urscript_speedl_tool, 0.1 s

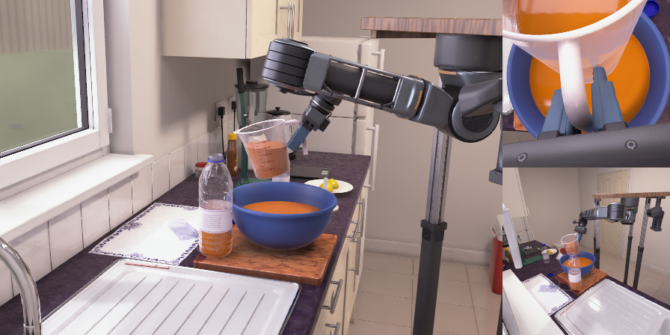R 125 350 1596, -54 84 6, 9 -1 100, 16. Camera 1565, 0 25 97, 100 -2 0

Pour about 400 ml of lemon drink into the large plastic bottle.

speedl(in_tool([0.011, -0.141, -0.048, 0.02, -0.26, -0.08]), a=5)
rq_move(255)
